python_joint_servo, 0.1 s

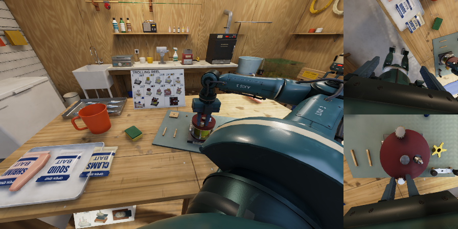R joints 73 109 -70 121 -83 90 61, 270 -477 149, -1 1 -100, -74 -67 0, 28. L joints 160 3 -121 63 -20 108 -130, 352 20 513, 0 0 -100, 0 -100 0, 110. Torso joints 449. Base. Head -47 35. Camera 89 -65 494, 55 -60 -57, -74 -68 0
right.servo_j([1.267, 1.896, -1.225, 2.110, -1.445, 1.575, 1.062])
right.gripper.move(0.028)
left.servo_j([2.786, 0.060, -2.118, 1.101, -0.350, 1.880, -2.264])
left.gripper.move(0.110)
torso.move(0.449)
base.move(0.000, 0.000, 0.000)
head.move(-0.828, 0.609)

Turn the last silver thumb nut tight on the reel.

right.servo_j([1.277, 1.901, -1.225, 2.115, -1.445, 1.577, 0.592])
left.servo_j([2.786, 0.057, -2.118, 1.090, -0.349, 1.888, -2.266])
torso.move(0.446)
